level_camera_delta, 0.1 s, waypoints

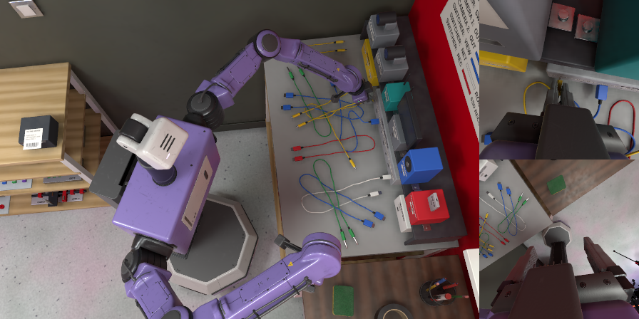R 108 1090 123, 0 100 0, -31 0 -95, 94. L 403 1489 803, 52 85 4, 8 0 -100, 10. Base. Camera 1528, -6 93 36, 100 7 0

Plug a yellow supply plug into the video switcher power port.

R502501500500500500500 L517500502500501499490 B500500500
